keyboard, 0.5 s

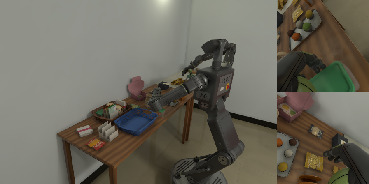R 522 515 1813, 0 100 0, -66 0 75, 96, tips 15 -12 123, 21 106 124, 4 106 125, -13 107 122, -28 104 102. L 214 757 1533, -14 99 -2, -50 -9 -86, 72, tips 14 -3 124, 24 -90 126, 7 -90 125, -10 -42 59, -22 -41 53. Base. Camera 830, 1 36 93, 100 -2 0

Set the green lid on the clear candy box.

L> a4 f6 s1 i2 l5 x15
